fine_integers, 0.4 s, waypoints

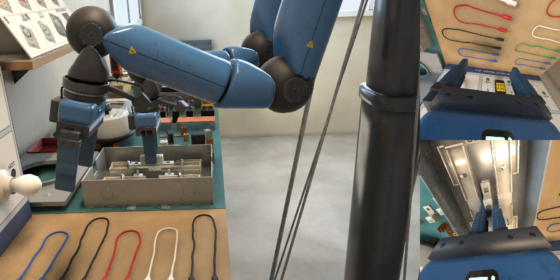R 452 -30 83, 0 0 -100, 0 100 0, 15. L 526 306 202, 24 5 -97, -1 100 5, 94. Base. Camera 303 925 475, 0 -94 -35, -100 1 -3
45235,-3038,8276,-51,-31376,-12,1474,52578,30563,20235,-15,28979,719,9400,0,0,0

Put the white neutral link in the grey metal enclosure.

45252,-3037,8046,-61,-31389,-37,2,52578,30595,20277,-19,29000,663,9400,13,22,2
